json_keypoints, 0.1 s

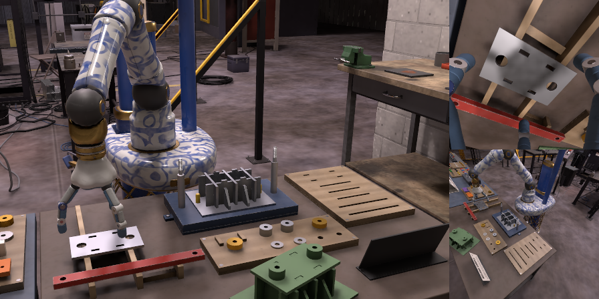R 513 -218 908, -1 2 -100, 0 100 2, 134, tips 0 -75 147, 65 38 146, -65 37 146. Base. Camera 1465 -282 1388, -89 33 -33, 35 94 0
{"arm": {"points": [513.8, -219.9, 1027.9, 513.2, -294.8, 906.4, 512.9, -140.6, 909.3], "thumb": [0.0, -75.2, 146.5], "index": [65.2, 37.9, 146.5], "middle": [-64.7, 37.3, 146.3]}, "base": [0.0, 0.0, 0.000]}

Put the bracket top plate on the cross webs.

{"arm": {"points": [513.0, -220.0, 1017.6, 513.5, -294.9, 896.1, 513.0, -140.5, 899.1], "thumb": [0.0, -75.1, 146.4], "index": [65.3, 37.9, 146.1], "middle": [-65.0, 37.5, 146.2]}, "base": [0.0, -0.1, 0.000]}
